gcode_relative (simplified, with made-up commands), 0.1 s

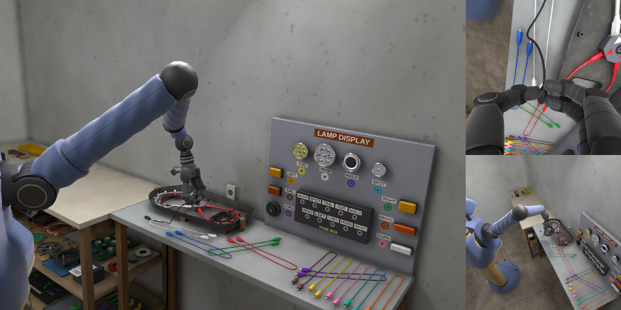R 372 -778 139, -12 -17 -98, 83 -56 0, 4, tips 0 -15 159, 15 10 160, -15 12 161. Base. Camera -1272 -596 832, 94 -19 -28, -19 -98 4

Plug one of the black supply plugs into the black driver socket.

G91 G1 X-0.8 Y-0.1 Z2.2 A0.0 B0.0 C0.0 S0.0
